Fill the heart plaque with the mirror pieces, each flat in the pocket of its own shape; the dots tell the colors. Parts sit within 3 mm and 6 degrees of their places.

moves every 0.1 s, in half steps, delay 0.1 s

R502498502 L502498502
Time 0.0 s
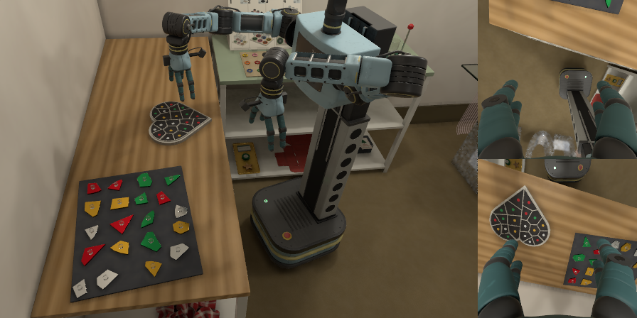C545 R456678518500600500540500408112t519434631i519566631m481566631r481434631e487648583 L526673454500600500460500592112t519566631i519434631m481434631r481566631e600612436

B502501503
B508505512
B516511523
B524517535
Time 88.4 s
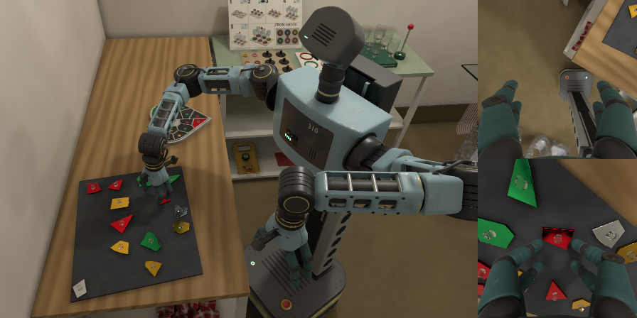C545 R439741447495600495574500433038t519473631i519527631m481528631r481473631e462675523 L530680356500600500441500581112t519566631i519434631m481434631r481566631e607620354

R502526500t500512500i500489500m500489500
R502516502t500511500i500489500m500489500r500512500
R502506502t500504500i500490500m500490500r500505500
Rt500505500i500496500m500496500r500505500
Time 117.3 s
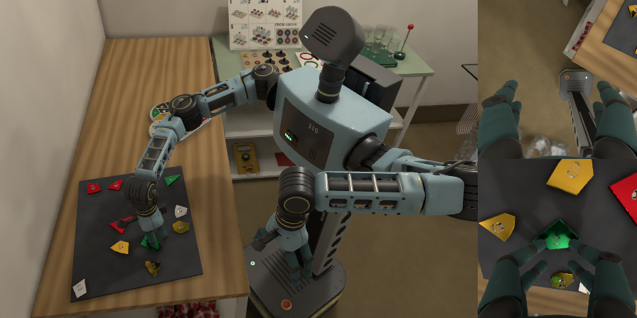C545 R444743408506600504453500588026t519479631i519522631m481522631r481479631e464677479 L530680356500600500441500581112t519566631i519434631m481434631r481566631e607619354

R500506502t500503500i500497500m500497500r500502500
Rt500504499i500494498m500493498r500507498
Rt500507497i500488496m500488495r500513495
Rt500511495i500483492m500482492r500519491
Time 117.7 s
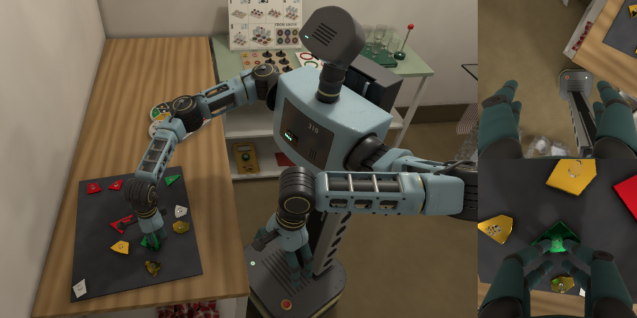C545 R444745408506600503453500588011t519486630i519513630m481511629r481489630e465678478 L531680356500600500441500581112t519566631i519434631m481434631r481566631e607619354

R500500502i500485493m500486493r500514493
Rt500511496i500484493m500490495r500510495
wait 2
R502494502
R502484504
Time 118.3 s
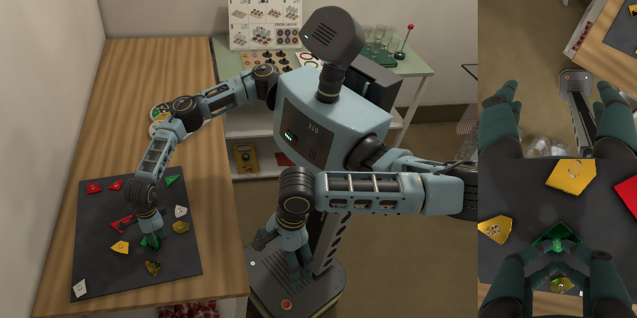C545 R444745408506600503453500588009t519487630i519512630m481506627r481495627e465678478 L530680356500600500441500581112t519566631i519434631m481434631r481566631e607619354

R502464508
R501446516500502500500
R504444538500506500500
R507450564500510500500
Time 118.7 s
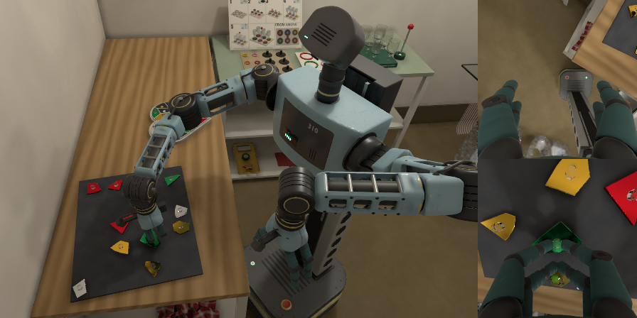C545 R444739410506600503453500588009t519487630i519512630m481506627r481495627e463675482 L530680356500600500441500581112t519566631i519434631m481434631r481566631e607619354

R509462603500516500500
R511468633500520498500
R512476655500522498500
R513480665502524498500
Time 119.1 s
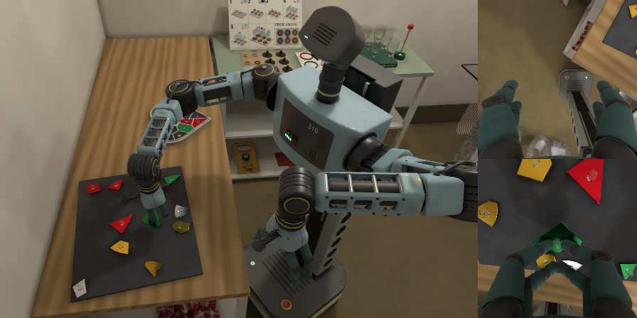C545 R445732424505600502460500592009t519487630i519512630m481506627r481495627e459673498 L530680356500600500441500581112t519566631i519434631m481434631r481566631e607619354

R513486669502526498500
R515488669502526498500
R515492671502526496500
R515494671502526496500
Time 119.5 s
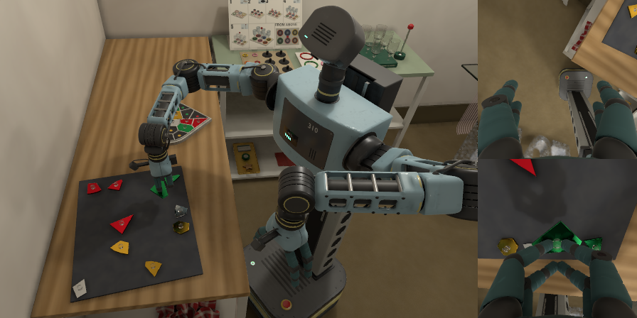C545 R447729456505600500476501597009t519487630i519512630m481506627r481495627e465669533 L530680356500600500441500581112t519566631i519434631m481434631r481566631e607619354

R513496671502526496500
R513496669502526498500
R513498669502526498500
R513500669502526498500e615458594
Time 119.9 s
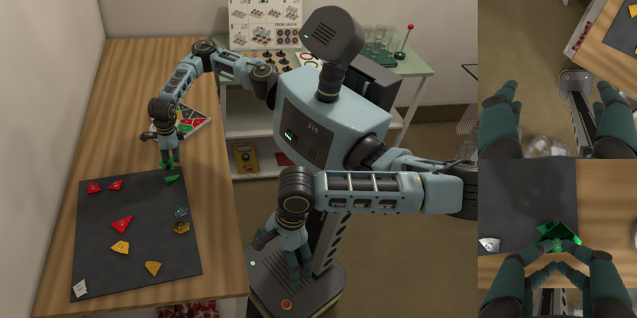C545 R449729481506600499490501599009t519487630i519512630m481506627r481495627e477664550 L530680356500600500441500581112t519566631i519434631m481434631r481566631e607619354

R513504669502526498500
R515506669502526498500
R515508669502526500500
R513506669502526500500
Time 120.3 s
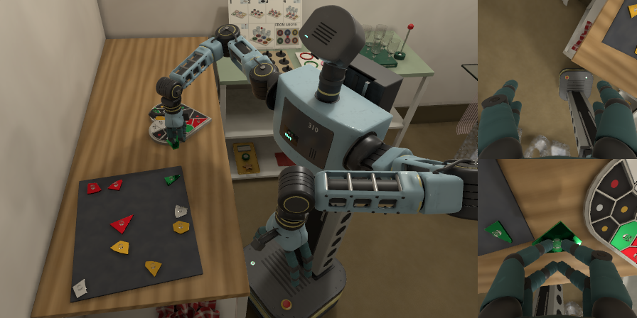C545 R451729510507600499505501600009t519487630i519512630m481506627r481495627e498656565 L530680356500600500441500581112t519566631i519434631m481434631r481566631e607619354

R513506669502524500500e595478523
R513508667502524500500
R511516663502524500500
R512522655502524500500
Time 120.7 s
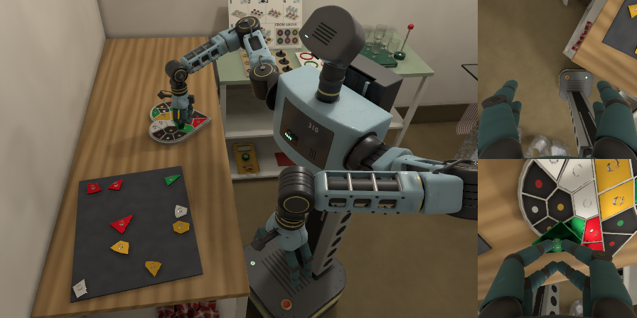C545 R453731539507600498520501598009t519487630i519512630m481506627r481495627e516652570 L530680356500600500441500581112t519566631i519434631m481434631r481566631e607619354

R511528633502520500500
R508530605502516500500e512508503
R506528568502510500500
R504522538502506500500
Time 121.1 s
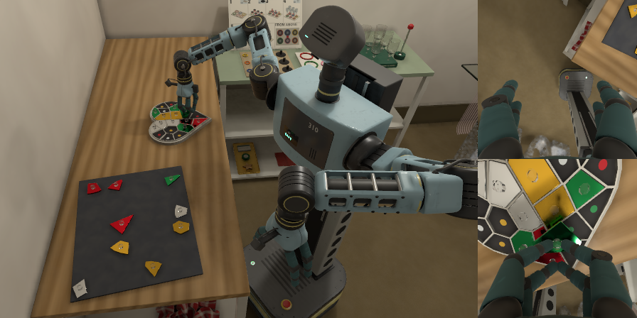C545 R454735563506600497532501595009t519487630i519512630m481506627r481495627e521651571 L530680356500600500441500581112t519566631i519434631m481434631r481566631e607619354

R501516516
R502510504
hold
R502502500
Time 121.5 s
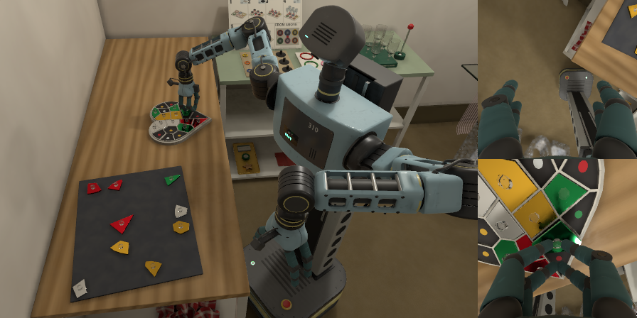C545 R454739568507600497535501594009t519487630i519512630m481506627r481495627e521652571 L530680356500600500441500581112t519566631i519434631m481434631r481566631e607619354

hold
hold
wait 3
R504498498
R504498496
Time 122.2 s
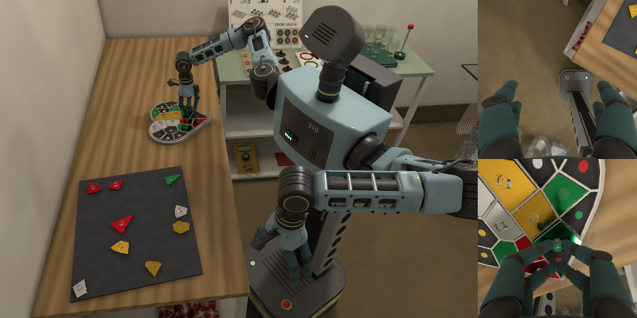C545 R454739568507600497535500594009t519487630i519512630m481506627r481495627e520652571 L530680356500600500441500581112t519566631i519434631m481434631r481566631e607619354

hold
hold
hold
R502502498
R502508500
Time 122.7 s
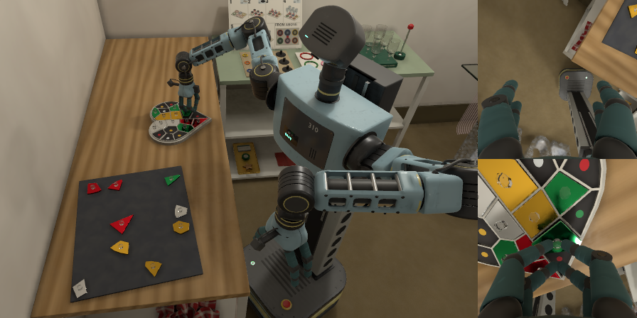C545 R455739568507600497535500594009t519487630i519512630m481506627r481495627e520652571 L530680356500600500441500581112t519566631i519434631m481434631r481566631e607619354

R502512500
R502512500
R502512500
R502510500
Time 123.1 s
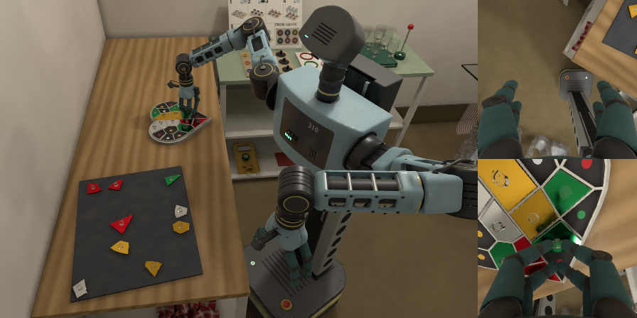C545 R455742568507600497535500594009t519487630i519512630m481506627r481495627e519653571 L530680356500600500441500581112t519566631i519434631m481434631r481566631e607619354

hold
hold
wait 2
R502498500500502500500t500507498i500487495m500493497r500508497
R502496500t500503499i500496498m500497499r500503499
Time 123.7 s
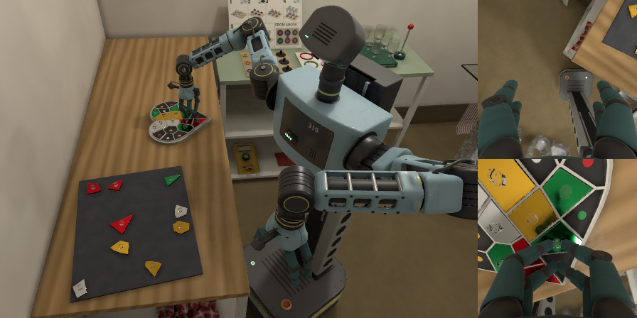C545 R455743568506600497535500594009t519487630i519512630m481506627r481494628e519653571 L530680356500600500441500581112t519566631i519434631m481434631r481566631e607619354

R502494500t500499500i500501500m500501500r500499500
R502490500t500497500i500503500m500503500r500497500
R502482500t500495500i500505500m500505500r500495500
R502474498t500485500i500515500m500516502r500483502
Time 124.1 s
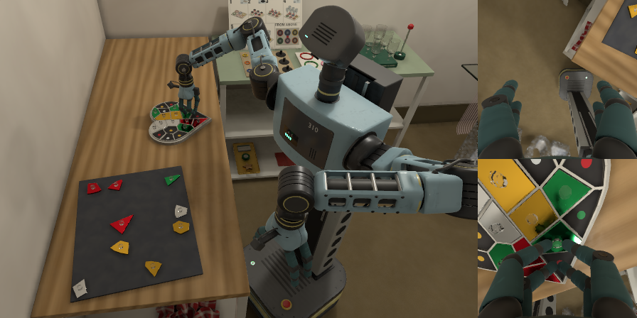C545 R455742568506600497536500593014t519485630i519515630m481508628r481492628e519653571 L530680356500600500441500581112t519566631i519434631m481434631r481566631e607619354

R502466494t500488501i500513501m500517503r500482503
R503464486500502500500m500515502r500485502
R506468462500506500500m500509501r500491501e512498501
R507476434500510500500
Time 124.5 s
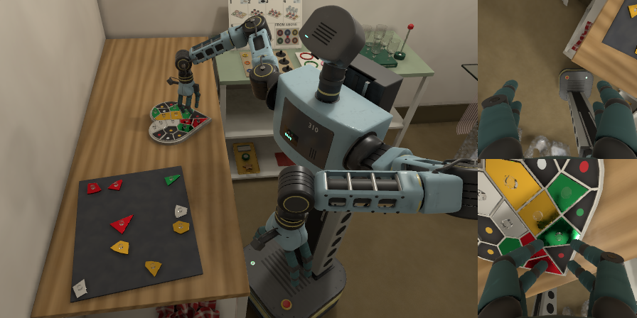C545 R455736565506600497537500593039t519472631i519528631m481526630r481474631e522651571 L530680356500600500441500581112t519566631i519434631m481434631r481566631e607619354

R510482396500516500500
R509486366500520500500
R510490342500524500500e464504496
R511492332498524500500
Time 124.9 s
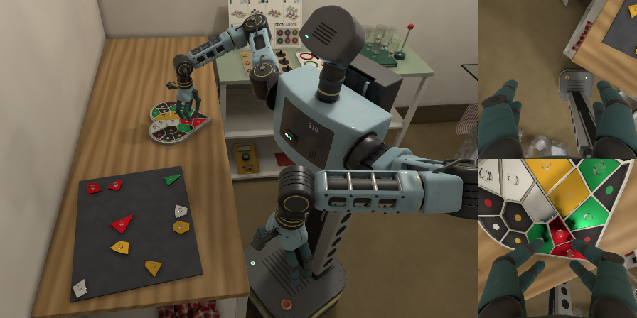C545 R456733545506600498547499588040t519472631i519528631m481528631r481472631e519650570 L530680356500600500441500581112t519566631i519434631m481434631r481566631e607619354

R513496326498526500500
R513496326498526500500
R513498326498526500500
R513498326496526500500
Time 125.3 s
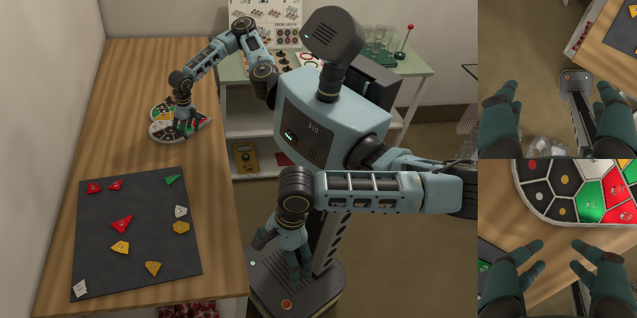C545 R457732518505600497558499581040t519472631i519528631m481528631r481472631e510652569 L530680356500600500441500581112t519566631i519434631m481434631r481566631e607619354

R513498324496526500500
R513498324498528500500
R513498326498528500500
R511498326498526500500
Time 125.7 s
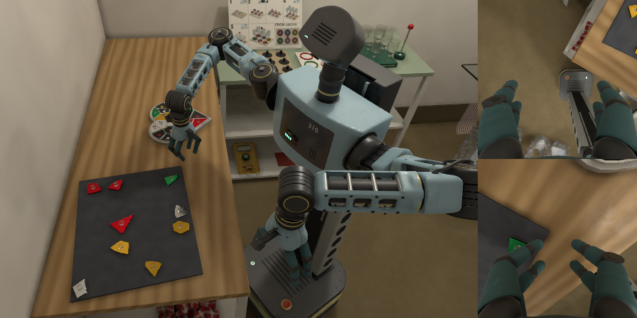C545 R459732485505600496572499569040t519472631i519528631m481528631r481472631e484661556 L530680356500600500441500581112t519566631i519434631m481434631r481566631e607619354

R511498326498526500500e388548376
R513500326498526500500
R511514332498526502500
R510528340498524502500
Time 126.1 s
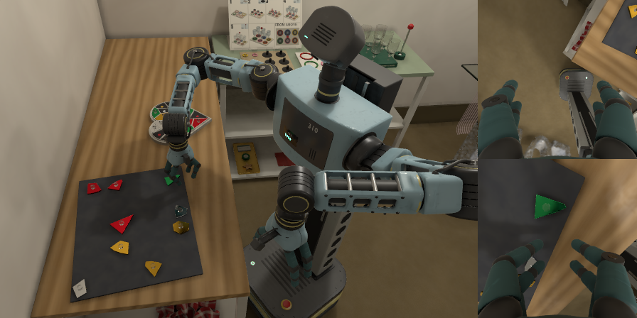C545 R460733458505600495581499559040t519472631i519528631m481528631r481472631e469668540 L530680356500600500441500581112t519566631i519434631m481434631r481566631e607619354

R511534364498522502500
R510530394498516502500
R506524432498512502500
R502518464
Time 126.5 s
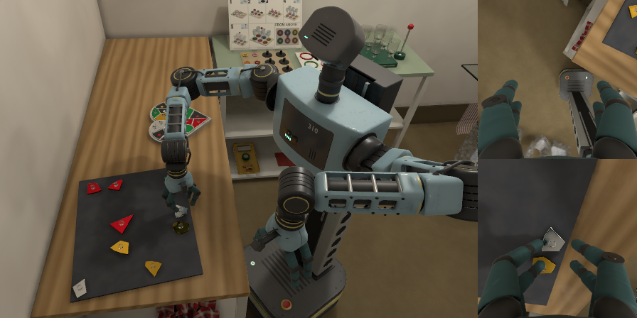C545 R462738434504600495588499548040t519472631i519528631m481528631r481472631e460675513 L530680356500600500441500581112t519566631i519434631m481434631r481566631e607619354

R501514486
R500510496
hold
hold
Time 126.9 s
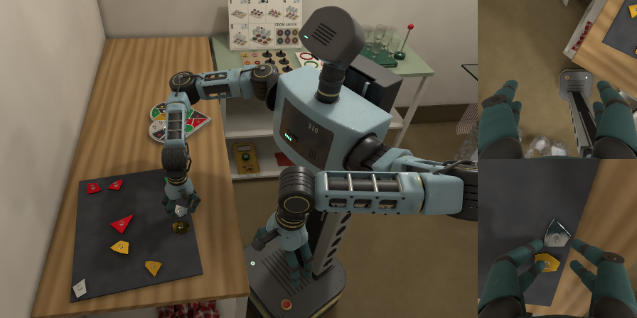C545 R462740432503600494588500547040t519472631i519528631m481528631r481472631e460676511 L530680356500600500441500581112t519566631i519434631m481434631r481566631e607619354

hold
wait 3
R500500504
hold
hold
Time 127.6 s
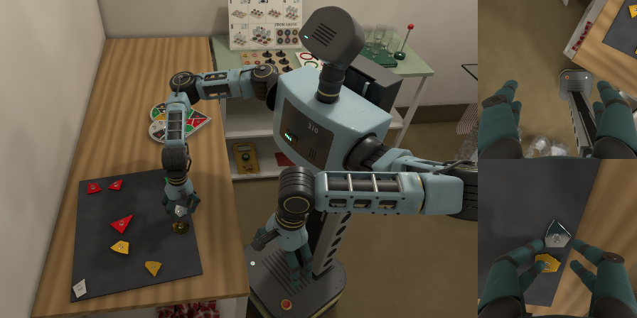C545 R462741432503600494588500547040t519472631i519528631m481528631r481472631e460676512 L530680356500600500441500581112t519566631i519434631m481434631r481566631e607619354

hold
R500514502t500506500i500494500m500495500r500505500
R498526502t500512500i500488500m500489500r500511500
R498526502t500512500m500489500r500511500
R500516500t500512500i500488500m500489500r500511500
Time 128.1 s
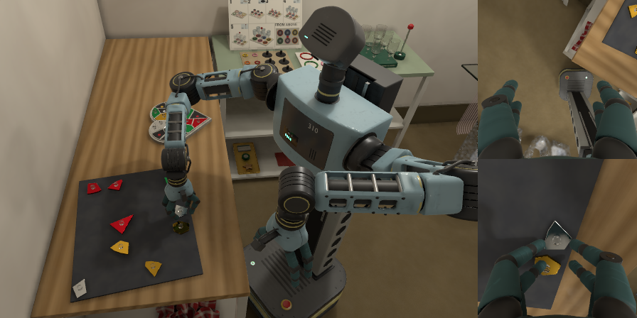C545 R461743433503600494588500547025t519480631i519521631m481522631r481478631e461678512 L530680356500600500441500581112t519566631i519434631m481434631r481566631e607619354

Rt500505500i500495500m500491500
R502502502t500505500i500495500m500496500
Rt500501500i500501500m500496500r500504500
Rt500505498i500493497m500496498r500505498
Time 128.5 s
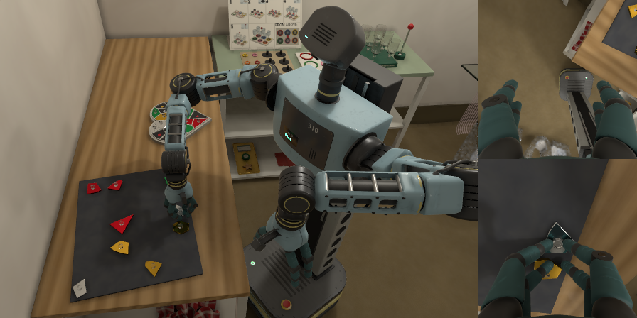C545 R461744432503600494588500547012t519487631i519515631m481513631r481487631e461678511 L530680356500600500441500581112t519566631i519434631m481434631r481566631e607619354

Rt500509496i500486494m500489495r500512495
Rt500513494i500479491m500484492r500516492
Ri500480491
hold
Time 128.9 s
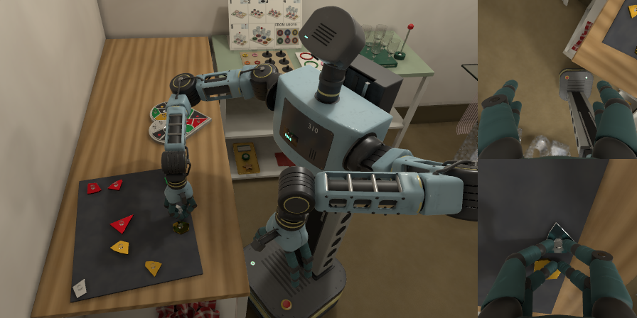C545 R461745432503600494588500547009t519489630i519514630m481506628r481494628e461678511 L530680356500600500441500581112t519566631i519434631m481434631r481566631e607619354

hold
R502496502
R502486502
R500468506498498500500
R499450514498494500500
R494448534500486500500
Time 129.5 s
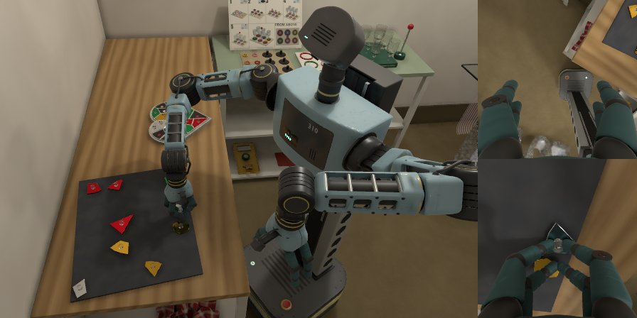C545 R461743433503600494588500547009t519489630i519514630m481506628r481494628e461677512 L530680356500600500441500581112t519566631i519434631m481434631r481566631e607619354

R489456559500474500500
R483470593500460500500
R477478623500448500500
R472486643502438500500
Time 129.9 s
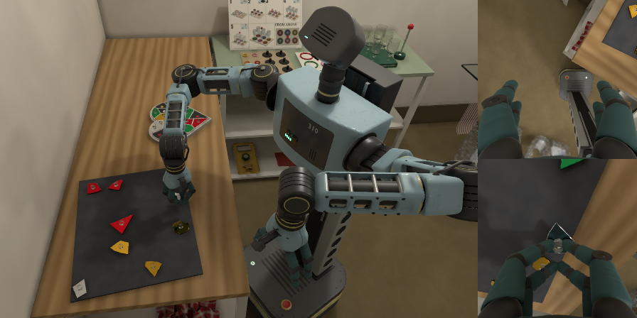C545 R459735444504600494579501562008t519489630i519514630m481506628r481494628e463672527 L530680356500600500441500581112t519566631i519434631m481434631r481566631e607619354

R470490655502434500500
R470494659502432500500
R469496661502430500500
R467496660502430500500
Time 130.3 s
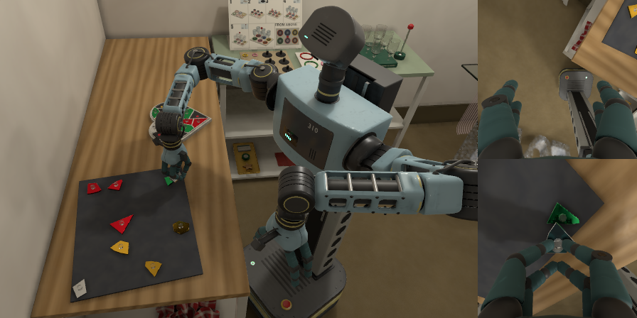C545 R453733470505600496549501587008t519489630i519514630m481506628r481494628e475666547 L530680356500600500441500581112t519566631i519434631m481434631r481566631e607619354

R465496660502430500500
R463498660502432500500
R463498662502432500500e577470556
R464506656502434500500e568480544
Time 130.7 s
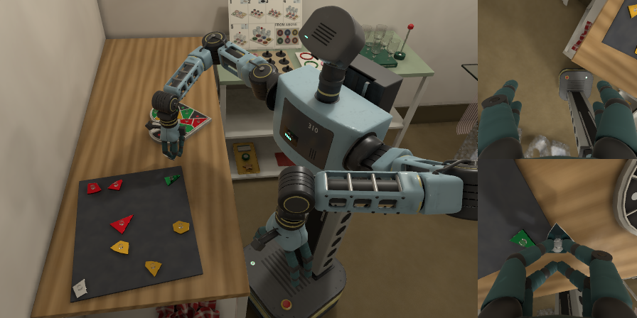C545 R447733498507600498510501600008t519489630i519514630m481506628r481494628e489659560 L530680356500600500441500581112t519566631i519434631m481434631r481566631e607619354

R466512648502436500500
R471520627502446500500
R477524601502456500500
R485524565502472502500
